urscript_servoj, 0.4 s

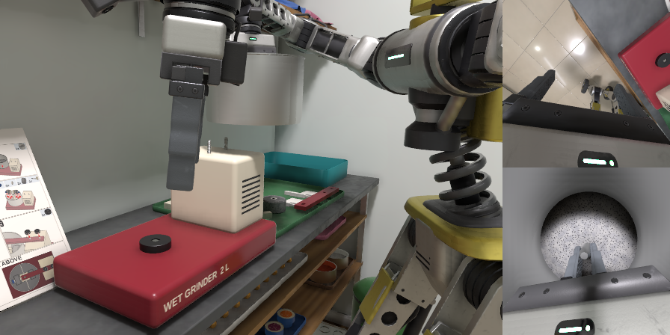R joints 119 54 -99 112 -54 89 -58, 357 -165 343, -14 26 -96, 89 46 0, 16. L joints 96 70 -82 109 -88 98 45, 421 332 279, 10 1 -100, 10 -100 0, 110. Torso joints 415. Base. Camera 360 695 348, 0 -98 -20, -100 0 3
servoj([2.0768, 0.9398, -1.7230, 1.9556, -0.9426, 1.5470, -1.0160]) # right
rq_move(219) # right
servoj([1.6772, 1.2140, -1.4343, 1.8966, -1.5315, 1.7143, 0.7814]) # left
rq_move(0) # left
set_torso([0.415])
set_base([0.000, 0.000, 0.0000])

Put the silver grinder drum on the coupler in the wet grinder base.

servoj([2.0833, 0.9442, -1.7168, 1.9542, -0.9330, 1.5548, -1.0148]) # right
rq_move(255) # right
servoj([1.6772, 1.2133, -1.4341, 1.8982, -1.5316, 1.7146, 0.7834]) # left
set_base([0.000, 0.000, 0.0659])
